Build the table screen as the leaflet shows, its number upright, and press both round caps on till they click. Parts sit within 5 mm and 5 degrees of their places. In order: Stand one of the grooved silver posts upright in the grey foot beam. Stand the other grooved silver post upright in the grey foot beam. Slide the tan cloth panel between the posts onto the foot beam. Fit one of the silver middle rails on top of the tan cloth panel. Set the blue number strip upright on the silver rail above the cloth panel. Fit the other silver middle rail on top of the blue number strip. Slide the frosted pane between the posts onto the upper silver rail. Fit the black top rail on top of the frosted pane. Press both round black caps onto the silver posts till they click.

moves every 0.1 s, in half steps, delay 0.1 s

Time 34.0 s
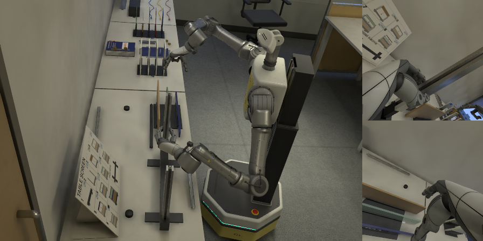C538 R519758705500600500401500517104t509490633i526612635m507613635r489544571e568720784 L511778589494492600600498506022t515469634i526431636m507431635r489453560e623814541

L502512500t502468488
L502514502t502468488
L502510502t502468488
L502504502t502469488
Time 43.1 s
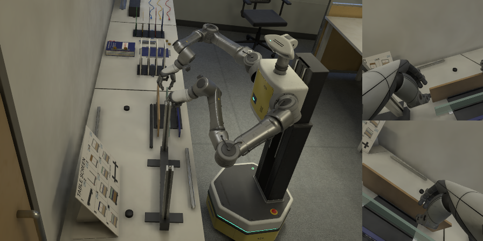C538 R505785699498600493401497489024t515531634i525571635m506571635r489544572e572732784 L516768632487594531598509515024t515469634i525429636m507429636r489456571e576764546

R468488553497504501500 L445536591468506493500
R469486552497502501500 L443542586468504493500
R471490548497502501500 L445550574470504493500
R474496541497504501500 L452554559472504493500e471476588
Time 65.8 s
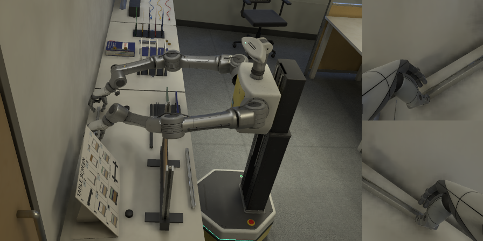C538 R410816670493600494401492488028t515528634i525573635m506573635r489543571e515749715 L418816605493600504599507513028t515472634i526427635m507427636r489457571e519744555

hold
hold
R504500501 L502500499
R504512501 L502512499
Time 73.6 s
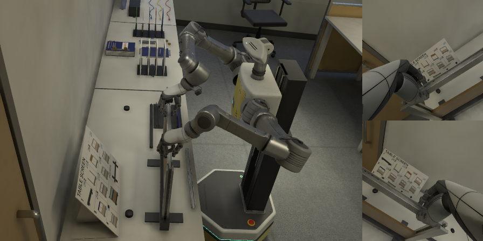C538 R512738569496600495400496495013t516536634i526565635m507565635r489547560e535683661 L515738503495600505600504505013t516464634i526435635m507435635r489454560e627712487

Rt499519493 Lt497479492
Rt499519493 Lt497479493
Rt499519493 L501498502t497479493
R501518502t499519493 L501518502t497479493
R501548502t499519493 L503546503t497479492
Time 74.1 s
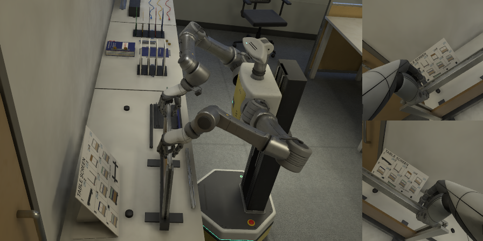C538 R512739569496600495400496495013t516536634i526565635m507565635r489547560e535683661 L515739503495600505600505505013t516464634i526435635m507435635r489454560e628712487

R502572501t499519493 L502570501t497479492
R504584501t499519493 L502584501t496479492
R503588503t499519493 L503590503t496479493
R503588503t499519493 L503588503t496479493
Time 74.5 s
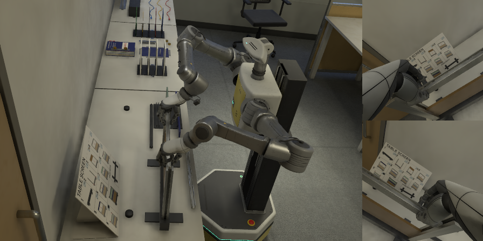C538 R512755569496600495400496495013t516536634i526565635m507565635r489547560e531691659 L515755503495600505600504505013t516464634i526435635m507435635r489454560e630712487

R503584503t499519493 L503582503t496479493
R501574502t499519493m499491496 L503572503t496479492e492504498
R501556502t499519493 L503556503t496479492e490506497
R503538503t499519493 L503536503t496479492
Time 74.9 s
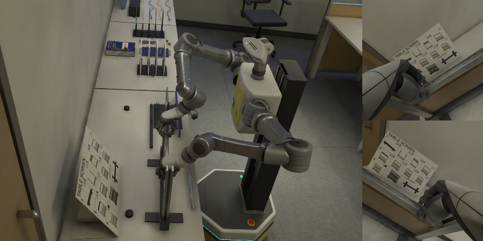C538 R512773569496600495400496495013t516536634i526565635m507565635r489547560e528699656 L515773503496600505600504505013t516464634i526435635m507435635r489454560e630713487

R503520503t499519493 L503520503t496479492
R503510503t499519493 L501510502t496479492
Rt499519493 L501502502t496479493
Rt499519493 Lt496479493
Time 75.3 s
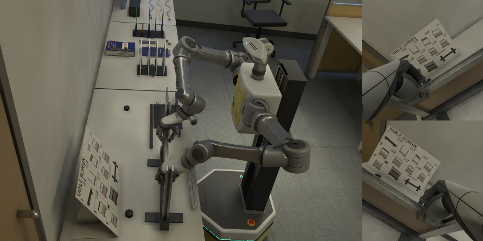C538 R512778569496600495400496495013t516536634i526565635m507565635r489547560e528700655 L515777503495600505600505505013t516464634i526435635m507435635r489454560e629713487

Rt499519493 Lt496479492
Rt499519493 Lt496479492m500510496
Rt499517494i499492497m499492496 Lt496481493i499508497m500509496
R501500502t499508498i499496499m500496499 L501500502t498492498i500504499m500504499
Rt500499500i500501500m501500500 Lt500501500i499500500m499500500
Rm500501500 Li500499500m499499500
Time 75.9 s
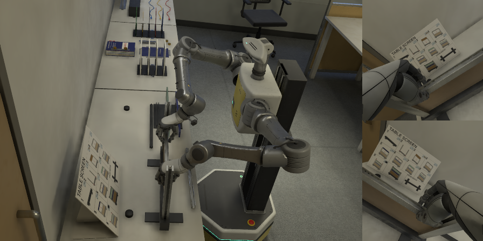C538 R512778569496600495400496495014t516535634i526565635m507565635r489547560e528700655 L515777503495600505600505505014t516465634i526435635m507435636r489454560e629713487

R501498502i500501500m500501500 L502498501i500499500
R501482502t500500499i500501500m500501500 L502482501t500500499i500499500m500499500
R501458502 L501460502
R498446501t500499500i500501500m500501500 L498454506t500502500i500498500m500498500
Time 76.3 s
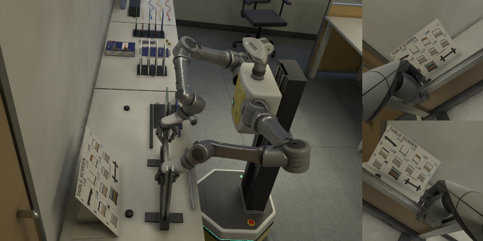C538 R512775569497600495400496495017t516534634i526567635m507567635r489547560e528698656 L515775503495600505600505505017t516466634i526433635m506433636r489454560e630713487

R489444503i500501500m500501500r500499502 L493462509r500500501
R465448507500502500500i500501500r500498505 L476476520i500499500r500502505
R434448513m500501500r500499506 L455484535498502499500r500503507
R417456529500502500500r500499506 L440488552r500502507
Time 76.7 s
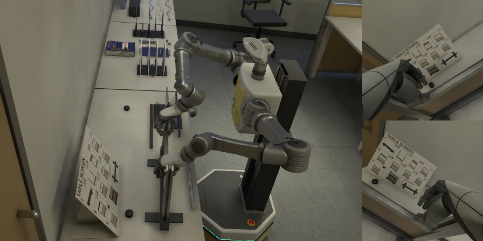C538 R506764570496600496400496495019t516533634i526568635m507568635r489545564e528695660 L511769506495600505600505505020t516468634i526431635m506431636r489455564e624711487

R417466545500502500500t500499500r500499505 L431488568498502499500r500501505
R430474564r500498504 L435490577r500500503
R447482577500502500500r500499503 L443490579r500500502
R470488591502502501500 L452492584499502502500
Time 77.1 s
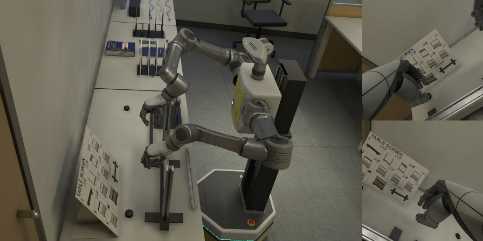C538 R489757581497600496400497497020t516532634i526568635m507569635r489544570e525694672 L496767520496600504600504503020t516468634i526431635m506431636r489457570e605708487

R488494603 L459494588
R505498609500502500500 L467494588500502500500e422486520
R519500611 L472494584498502499500
R530502610502502499500 L480492580
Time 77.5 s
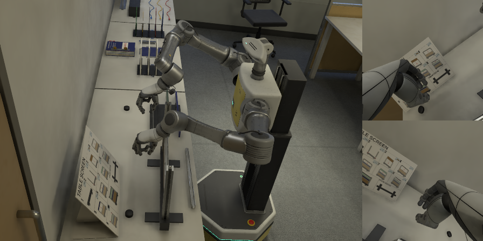C538 R487757602496600496400496498020t516532634i526568635m507569635r489544571e523691694 L487766539497600503600503502020t516468634i526431635m506431636r489457571e589706491

R534504609 L485496575
R533506605502502499500 L484496570
R526506599 L481496569
R516504577 L482498555500502500500
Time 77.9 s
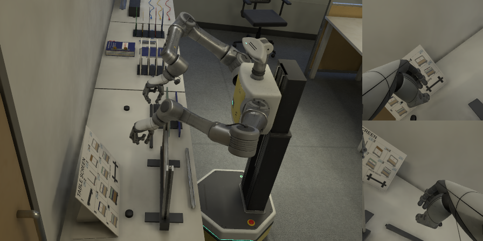C538 R493758625496600497400496499020t516532634i526568635m507569635r489544571e527690715 L483765555496600503600504502020t516468634i526431635m506431636r489457571e576705495

R507502548 L487498538
R502502521 L495498517
hold
R504498501
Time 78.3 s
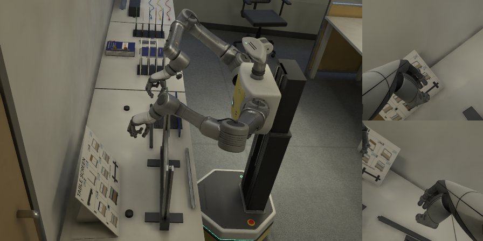C538 R494759634497600497400497499020t516532634i526568635m507569635r489544571e528690721 L480765562497600503600503501020t516468634i526431635m506431636r489457571e572704497

hold
hold
B495500503
L501498502 B482500509
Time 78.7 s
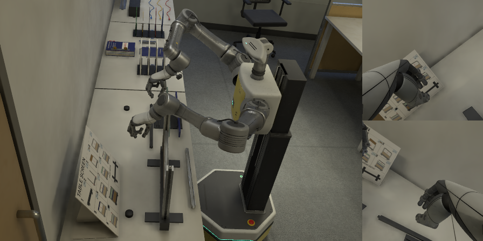C538 R494759634497600497400497499020t516532634i526568635m507569635r489544571e529690721 L481765561497600503600503501020t516468634i526431635m506431636r489457571e573704497

R506496502 B466500516
B454500522
B446499526
L504496501499500502500 B445499527
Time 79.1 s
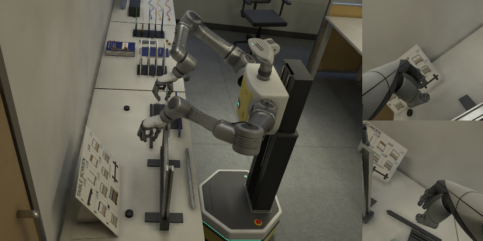C538 R510758628497600497400497494020t516532634i526568635m507569635r489544571e542690715 L501765554496600503600503506020t516468634i526431635m506431636r489457571e601704494

B449499525
B460500520
B473500514
L495502502
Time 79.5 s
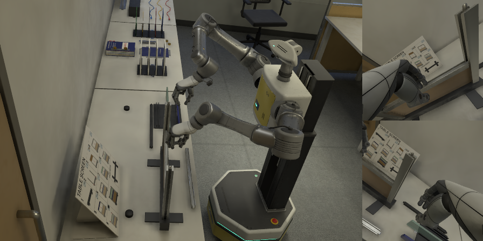C538 R532758621497600497401497487020t516532634i526568635m507569635r489544571e555690711 L527765546495600502599504513020t516468634i526431635m506431636r489457571e626705494

hold
hold
hold
hold
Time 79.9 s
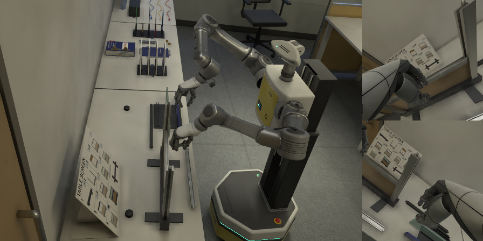C538 R531759620498600497401497486020t516532634i526568635m507569635r489544571e555690710 L527766546496600502599503514020t516468634i526431635m506431636r489457571e627704494

hold
hold
hold
hold
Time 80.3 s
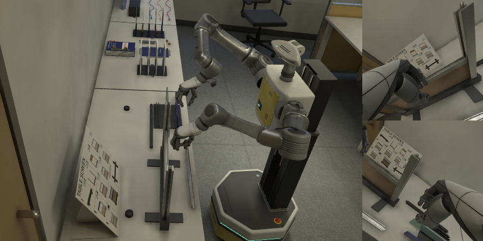C538 R533759620497600497401497486020t516532634i526568635m507569635r489544571e556690710 L529765546496600502599504514020t516468634i526431635m506431636r489457571e627704494

hold
R501506529 L506502533
R498518556 L507510566
R493528578500502500500 L505516596
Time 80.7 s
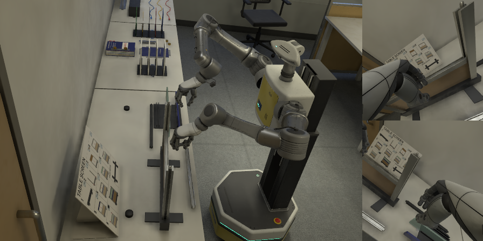C538 R532760623497600497401497486020t516532634i526568635m507569635r489544571e556691716 L529766550496600502599504514020t516468634i526431635m506431636r489457571e623705495

R491532587 L506520609498502499500
R493532588 L510522611e421496543
R495532589 L514522610
R496532587502502501500 L514520610500502500500
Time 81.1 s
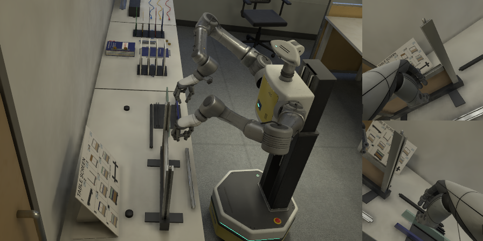C538 R530767642497600497401497487020t516532634i526568635m507569635r489544571e560696734 L530771572496600501599504513020t516468634i526431635m506431636r489457571e607704504

R493534588e532520572 L512524609
R493536588501502498500 L508526610
R493536588501502498500 L508526610500502500500e416508582
R494536591503502499500 L508528610e421506588
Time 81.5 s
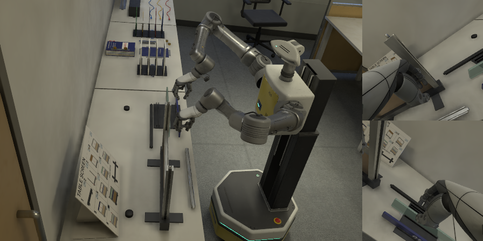C538 R528775661497600498401497488020t516532634i526568635m507569635r489544571e569701750 L532777596496600501599504512020t516468634i526431635m506431636r489457571e588706519

R493536593502502501500 L506528609498502499500
R496538592502502501500 L505530606
R495542594 L503532606500502500500
R495544594500502500500 L499536604500504500500e445528598
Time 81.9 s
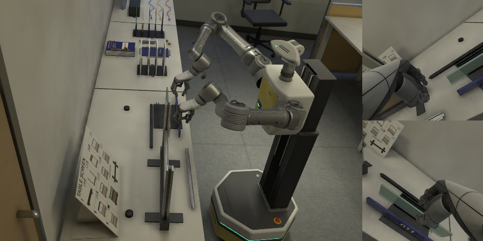C538 R527784681497600499401497490020t516532634i526568635m507569635r489544571e581707765 L533783620497600500599503511020t516468634i526431635m506431636r489457571e573710540

R497544594500504500500 L496540602e453528602
R499548595502504501500 L495544600500502500500e459536602
R498552592 L493550595500502500500e466544596
R499554580502502501500 L490556576500504500500
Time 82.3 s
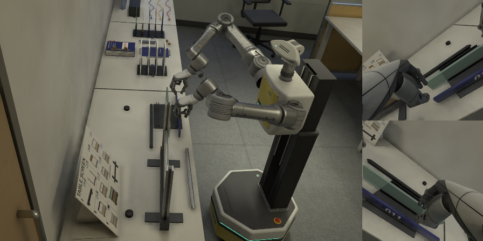C538 R526795702497600499400497492020t516532634i526568635m507569635r489544571e594711775 L532793643498600499600502509020t516468634i526431635m506431636r489457571e564717562

R500554563 L490560559
R500548537502502501500 L495558533
R503540514 L498550510
R502522501 L501530498
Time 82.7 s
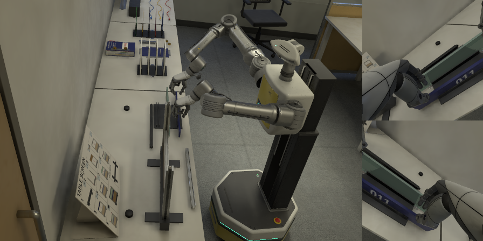C538 R525806714497600500400497493020t516532634i526568635m507569635r489544571e597715778 L530806654498600499600502508020t516468634i526431635m506431636r489457571e561727572

R503506497 L502510496
R503498499
R503498499
hold
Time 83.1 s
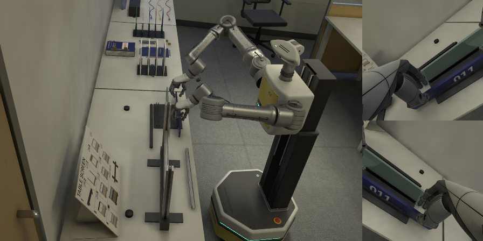C538 R525808714497600500400497493020t516532634i526568635m507569635r489544571e596715778 L530808654498600499600502507020t516468634i526431635m506431636r489457571e561728572

hold
hold
hold
L503496497
R502496494 L502496494
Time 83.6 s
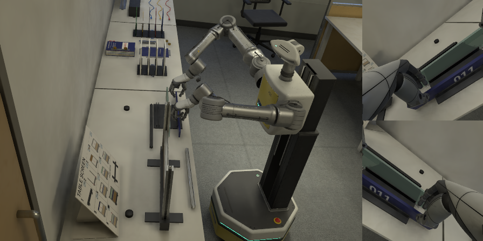C538 R525809714497600500400497493020t516532634i526568635m507569635r489544571e596715778 L530808654498600499600502507020t516468634i526431635m506431636r489457571e561728571

L502498494e500496504
hold
hold
hold
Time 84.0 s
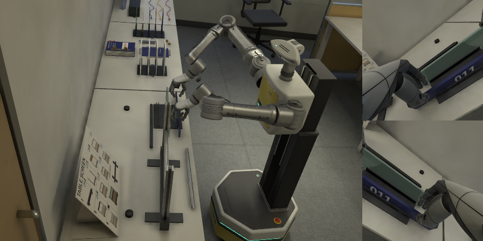C538 R525808714497600500400497493020t516532634i526568635m507569635r489544571e596715777 L530808653498600499600502508020t516468634i526431635m506431636r489457571e561727571

R503514499 L503512499499502502500
R502530496i500498500m500498500 L501528498t500498500i500502500m500503499
R502538496501500498500t501504500i500495500m500495500 L501538498t501495500i500505500m500506499
R501536498i500495500m500495500 L501538498i500505500
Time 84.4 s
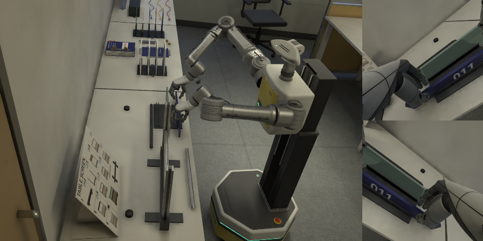C538 R525814713498600500400498493017t516533634i526566635m507567635r489544571e593717777 L529814653497600499600503507016t516466634i526434635m506434635r489457571e561731572

R503524499i500495500m500495500e482508490 L503526499t501496500i500505500m500504500
R503512497t500503501i500496500m500496500 L503512499500500500500t501496500i500504500m500503500
Rt500503501 Lt500497499i499502499m500501499
R503498499t501504500i500499500m500499500 Lt501491497i499505498m500504498r500500498
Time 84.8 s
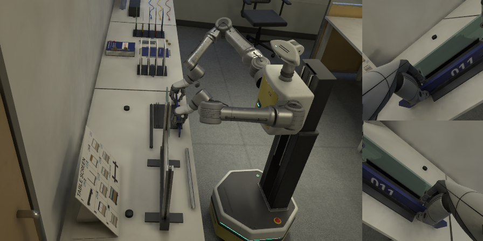C538 R525818713498600500400498493008t516537635i526562636m507562636r489544571e591718776 L529818653497600499600503507007t517461634i526438635m506438635r489457571e561735572

Rt500503499i499497499m500497499 Lt501484494i498508497m500507497r500500497
Rt501509496i499494498m499494497r500500498 Lt502481493i498510497m500509497r500500497
Rt501516493i498490496m499491495r500500497 Lt501482494r500500497
Rt501518493i498490496m499490495r500500497 Lt501482493m499508496r500500497
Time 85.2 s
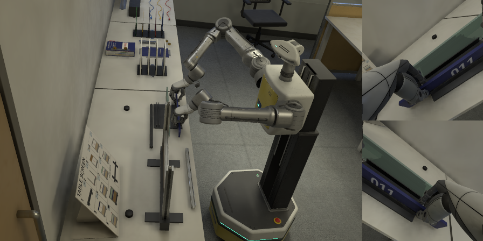C538 R525818714498600500400498493004t517540633i526560635m507560635r489544569e591718776 L529818653497600498600503507003t517459633i525440635m507440635r489457567e561735572

Rt501518493i498489496r500500497 Lt501482493r500499497
Rt501517494m499490496r500500497 Lt501482493r500499497
Rt501517494r500500497 Lt501482493r500499497
Rt501517493i497490496r500501497 Lt501482493r500499497
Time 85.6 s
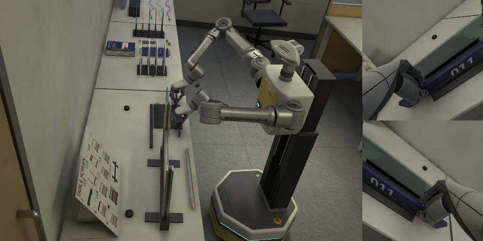C538 R525818714498600500400498493003t517540633i526560635m506560635r489544566e591718776 L529818653497600499600503507003t517459633i525440635m506440634r489455563e561735572

Rt501518493r500501497 Lt501482493
R504494500t501518493r500501497 L503494497t501482493r500499498e500492504
R504478500t501517493r500501497 L503478497t501482493r500499499
R503460499t501517494 L503462499t501482493r500499499
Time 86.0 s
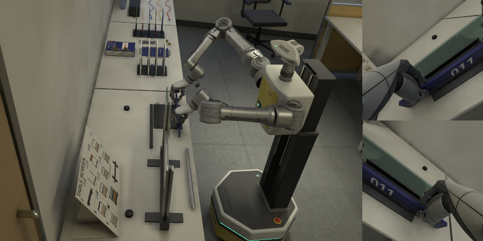C538 R525816713498600500400498493003t517540633i525560635m506560635r489545562e592718776 L529816653497600499600503507003t517459633i525440635m506440634r489454561e561733572

R503448497t501517494r500501499 L503448497t501482493
R505440493t500517493r500501499 L504442491t500482493
R506424476t501518493 L504426476t500482493e509444473
R507412457500502500500t500518493 L507412457t500482493e515432454
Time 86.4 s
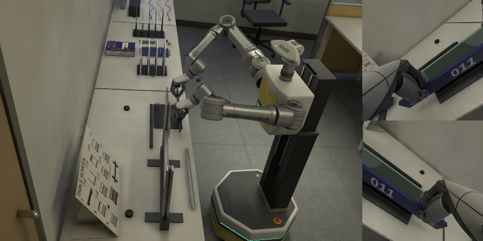C538 R526804711498600500400498493003t517540633i525559635m506559635r489546560e596713777 L530804651497600499600503507003t517459633i525440635m506439634r489454560e562724569

R509406439t500518493 L509406439t500482493e523430436
R509410428t500518493 L509410428t500482493e529438427
R509416421t500518493 L507416421t500482493e535442422
R508420419t500518493 L506420418t500482493e542444422
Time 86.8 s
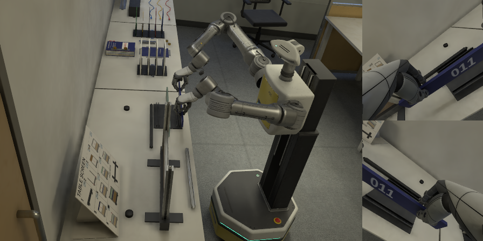C538 R527785697498600500400498494003t517540633i525559635m506559635r489546560e592707772 L531784637497600499600503507003t517459633i525440635m506439634r489454560e568709553

R507424416t500518493 L507426416499502497500t500482493
R506428414t500517493 L506428414t500482493
R503430410t500517493e444462437 L504430408t500482493
R502432408t499517493m500491495 L500432407t499483493
